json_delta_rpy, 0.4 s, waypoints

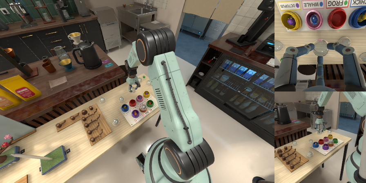R 516 -96 110, 1 -1 -100, 47 88 -1, 40, tips 0 -26 146, 26 15 146, -24 14 146. Base. Camera 35 169 754, 52 -34 -78, -54 -84 0

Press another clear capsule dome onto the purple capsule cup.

{"arm": {"position": {"x": -143.7, "y": 69.5, "z": -1.9}, "rotation": {"roll": 0.5, "pitch": 0.4, "yaw": -2.3}, "grip": 0.18, "thumb": {"thumb_x": 0.0, "thumb_y": 14.7, "thumb_z": -6.1}, "index": {"index_x": -18.7, "index_y": -11.0, "index_z": -8.3}, "middle": {"middle_x": 18.8, "middle_y": -11.1, "middle_z": -9.0}}, "base": {"forward": 0.0, "left": -0.1, "turn_left": 0.0}}
